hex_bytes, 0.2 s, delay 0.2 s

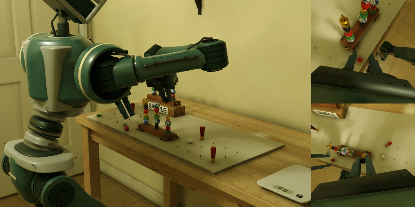R 40 408 1568, 21 87 45, 91 -1 -41, 15. L -115 506 1674, 45 86 -24, -47 0 -88, 36. Base. Camera 590, 0 26 96, 100 1 0

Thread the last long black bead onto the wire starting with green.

8007F98037F67FC805E707E77FA8177F27F680AACA800800800
